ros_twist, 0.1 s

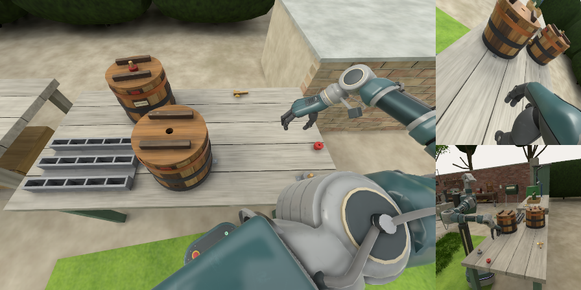R 281 -503 148, -5 -6 -100, 64 76 -7, 55, tips 15 12 124, 24 82 125, 6 82 125, -10 41 66, -21 39 60. Base. Head -31 58. Camera 109 -42 629, 46 -27 -85, -52 -85 0

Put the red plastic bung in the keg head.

twist: {linear: {x: -0.147, y: -0.197, z: -0.121}, angular: {x: 0.14, y: -0.06, z: 0.55}}
gripper: {position: 0.056}
thumb: {thumb_x: 0.000, thumb_y: 0.000, thumb_z: 0.000}
index: {index_x: 0.000, index_y: 0.000, index_z: 0.000}
middle: {middle_x: 0.000, middle_y: 0.000, middle_z: 0.000}
ring: {ring_x: 0.000, ring_y: 0.000, ring_z: 0.000}
little: {little_x: 0.000, little_y: 0.000, little_z: 0.000}
cmd_vel: {linear: {x: 0.000, y: 0.000}, angular: {z: 0.00}}
head: {pan: 0.00, tilt: 0.00}
